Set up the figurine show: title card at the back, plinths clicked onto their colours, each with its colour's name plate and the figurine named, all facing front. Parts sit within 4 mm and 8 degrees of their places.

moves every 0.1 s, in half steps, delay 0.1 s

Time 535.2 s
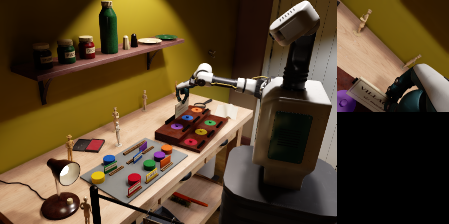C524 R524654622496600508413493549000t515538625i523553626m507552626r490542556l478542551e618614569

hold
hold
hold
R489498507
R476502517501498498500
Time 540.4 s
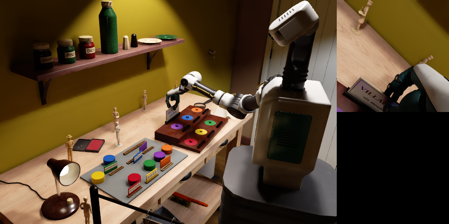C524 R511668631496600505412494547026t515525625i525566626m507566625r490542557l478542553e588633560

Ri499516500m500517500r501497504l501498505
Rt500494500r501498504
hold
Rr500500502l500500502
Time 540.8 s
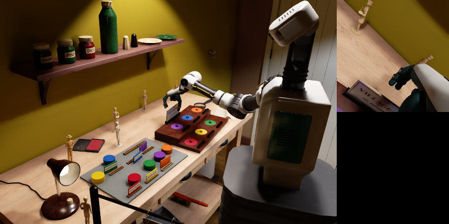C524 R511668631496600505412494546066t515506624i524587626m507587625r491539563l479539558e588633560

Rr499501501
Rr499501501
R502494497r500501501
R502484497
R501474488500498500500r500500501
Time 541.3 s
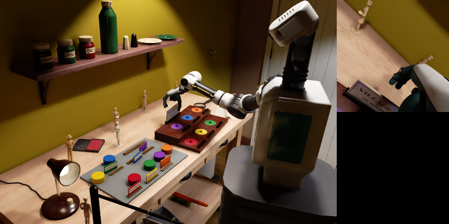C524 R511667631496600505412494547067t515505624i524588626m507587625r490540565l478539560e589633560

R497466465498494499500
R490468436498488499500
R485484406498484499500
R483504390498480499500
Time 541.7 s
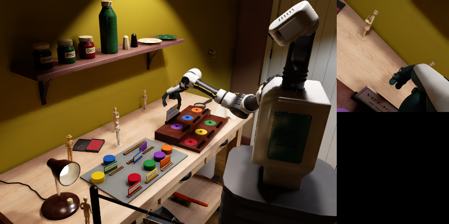C524 R509662621496600504409495541067t515505624i524588626m507587625r490540566l478539560e593634560

R480518380497478498500
R479522381497478498500
R477522380497478498500
R479524381497478498500
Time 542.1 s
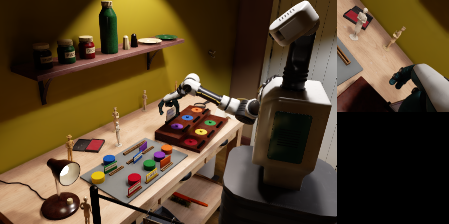C524 R505667599497600503404497527067t515505624i524588626m507587625r490540566l478539560e598641556

R477522380497478498500
R479522381498478499500
R477522380498478499500
R479524381497478498500
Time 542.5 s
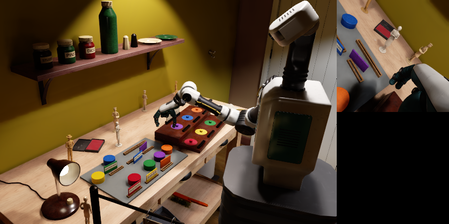C524 R501671576498600501401498513067t515505624i524588626m507587625r490540566l478539560e595652545

R479524381498478496500
R479522384500478497500
R482520394500480497500
R483516408498482499500
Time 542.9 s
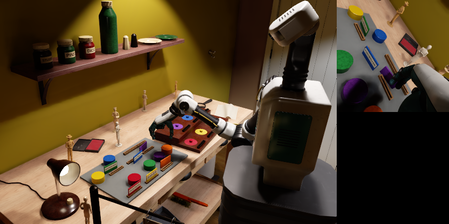C524 R497676554500600500400500499067t515505624i524588626m507587625r490540566l478539560e588662529

R489512430498486499500
R493508454498492499500
R496502476
R497498490500498500500
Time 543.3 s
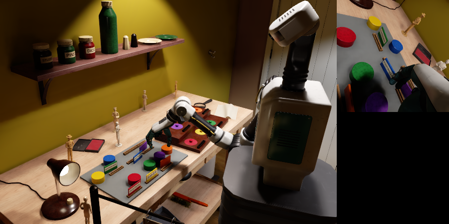C524 R495679544500600499400500493067t515505624i524588626m507587625r490540566l478539560e584665519

R500496497
hold
hold
R501510498
R501528498
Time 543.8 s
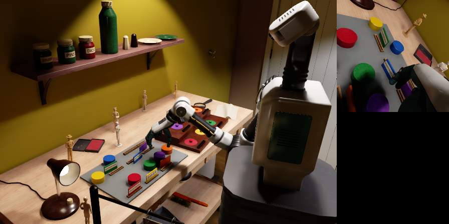C524 R495679544500600500400500492067t515505624i524588626m507587625r490540566l478539560e584665519

R501548498
R501560498
R501558498502502501500
R501540498
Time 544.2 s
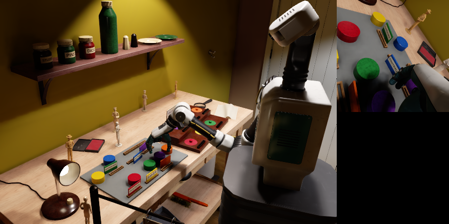C524 R495689544500600499400500492067t515505624i524588626m507587625r490540566l478539560e587667516

R501520498
hold
hold
hold
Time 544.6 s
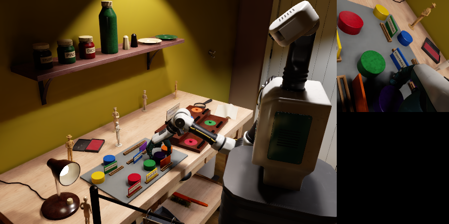C524 R495693544500600500400500493067t515505624i524588626m507587625r490540566l478539560e588667515

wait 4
Rt500506500i500497499m500495500
hold
Ri500496500m500495500
Rt500505500i500494500m500495500
Rt500504500m500495500
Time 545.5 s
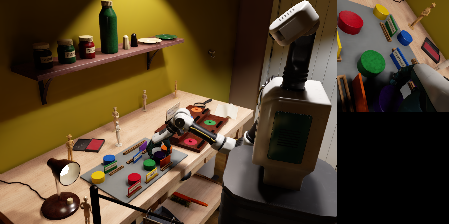C524 R495693544500600500400500493057t515511624i524584625m507582625r490540566l478539560e588667515

Rt500504500i500495500m500495500
R500498500t500499500i500495500m500501500
Rt500507499i499497500m500497499r500500499
Rt501520497i499492499m499491498r500500497l501500498
Rt502532493i499487498m499485496
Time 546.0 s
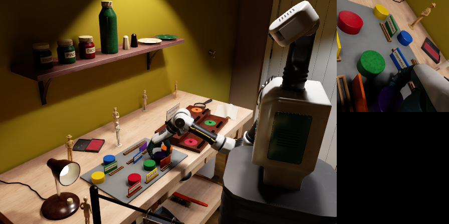C524 R495693545500600500400500493050t515514624i524579625m506579625r490540565l479539559e588667516

R500496497t503532493i499485497r500500497l501500497
Rt503532492i498483497m500483496r500500497
Ri498483497r500500497l501500498
Rt502532492r500500497l500500498
Rr500500497l500500498
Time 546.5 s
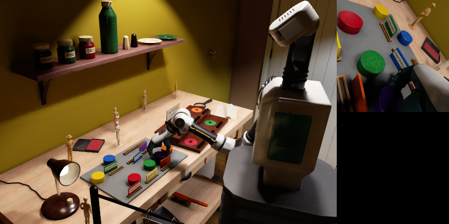C524 R495693545500600500400500493048t515515624i524578625m506578625r490540561l479539556e588667515

hold
R501494498r500501498l500501498
R501484498
R501470498500498500500
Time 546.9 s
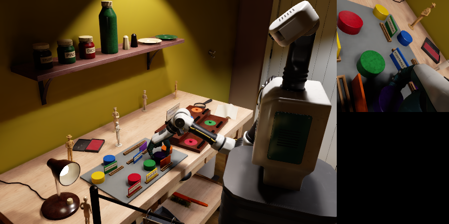C524 R495692545500600500400500493048t515515624i524578625m506578625r490540558l479540553e588667516

R505446504500490500500r500501498l500501498
R515430517500482500500
R537430544501474498500
R557444570500470500500r499502499l500501499
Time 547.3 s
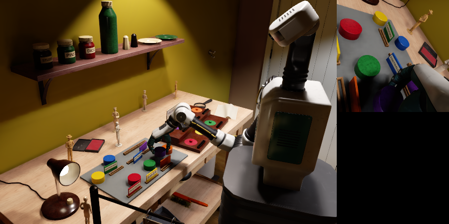C524 R497683547500600500401500485048t515515624i524578625m506578625r490541556l478541551e589663526

R572460587500468500500
R578472589498470499500
R579478590498470499500
R578480589498470499500
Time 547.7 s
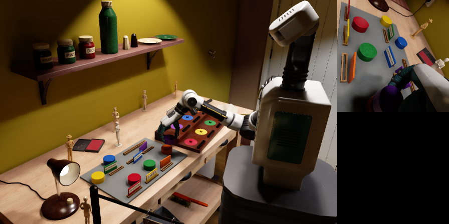C524 R510676563500600500406501465048t515515624i524578625m506578625r490543556l478542551e608644553

R576480591500468500500
R573480591500468500500
R573480591499470502500
R573480588499470502500
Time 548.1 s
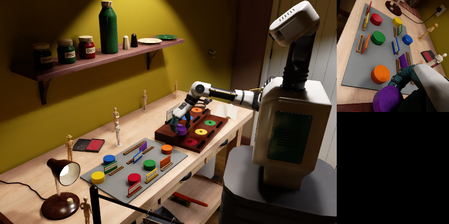C524 R525673581500600501416501446048t515515624i524578625m506578625r490543556l478542551e618621566

R568482579500472500500
R559484567500476500500
R543488549500482500500
R530490534498488499500
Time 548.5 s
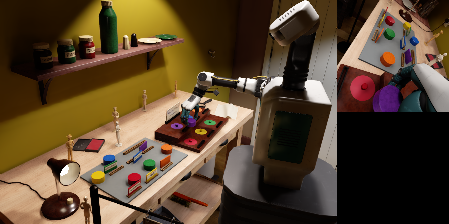C524 R537671596499600500426500433048t515515624i524578625m506578625r490543556l478542551e618614569

R514494514
R506496502501498498500
hold
hold
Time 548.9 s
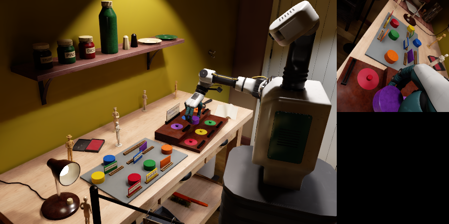C524 R540670600500600500429500430048t515515624i524578625m506578625r490543556l478542551e616615569

hold
B499497506
B497490519
B495483533
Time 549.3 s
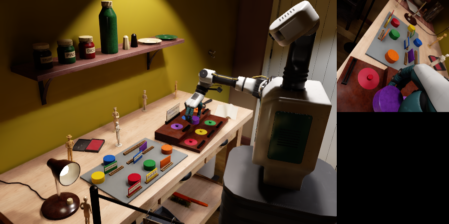C524 R538670599500600500429500429048t515515624i524578625m506578625r490543556l478542551e615615571

B494480537
B495484529
hold
hold
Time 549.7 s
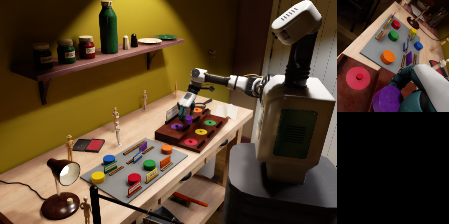C524 R530671602500600500436500423048t515515624i524578625m506578625r490543556l478542551e608615578

hold
hold
hold
hold
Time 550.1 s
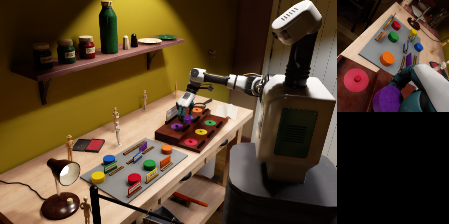C524 R529670599500600501436501423048t515515624i524578625m506578625r490543556l478542551e609615577

hold
hold
Rt501532492
hold
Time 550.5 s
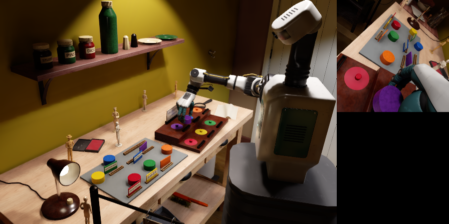C524 R529670601500600500436500423048t515515624i524578625m506578625r490543556l478542551e608615578

hold
R491498505
R476502517502500501500
R458508528500500503500
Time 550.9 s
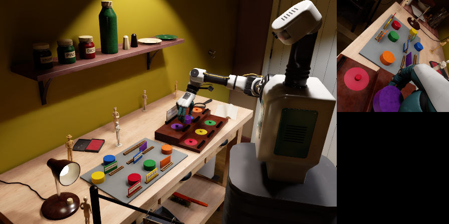C524 R528670601500600500436500423048t514515624i524578625m506578625r490543556l478542551e605619576

R447514535500500503500
R451522527500500503500
R462528519
R482526506
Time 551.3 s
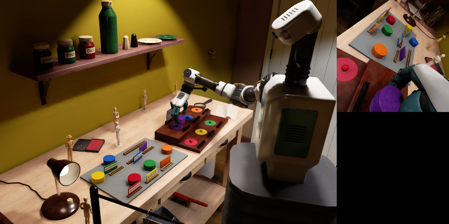C524 R519674608498600500436498423048t514515624i524578625m506578625r490543556l478542551e587627571

R497518500
R504508498
hold
hold
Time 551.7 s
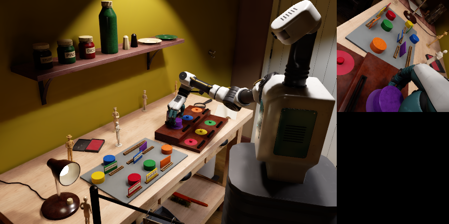C524 R518678609498600501436499423048t514515624i524578625m506578625r490543556l478542551e584628570

hold
R501494496
hold
R502496497
R502500497t504532492
R502502497
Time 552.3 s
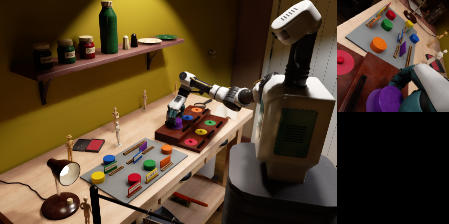C524 R517678609498600501436499423048t514515624i524578625m506578625r490543556l478542551e584628570

R502506497
R502508497
R501508496
R501506496
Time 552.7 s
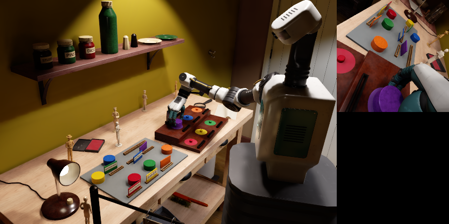C524 R517680609498600501436499423048t515515624i524578625m506578625r490543556l478542551e584629569

R501506496
R501508496
R501508496
R504512495
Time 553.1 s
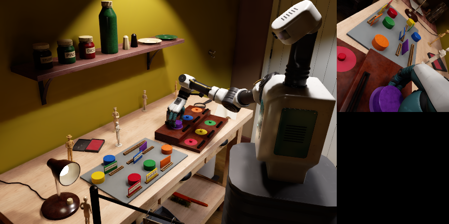C524 R517681609498600501436499423048t515515624i524578625m506578625r490543556l478542551e583629569

R504516495
R502520497
R502524497
R501528496
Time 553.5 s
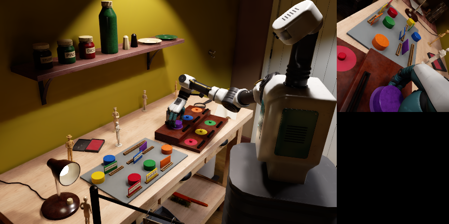C524 R517682609497600501436499423048t515515624i524578625m506577625r490543556l478542551e582629569

R501532496
R502534497
R502538497
R497500500500500500500
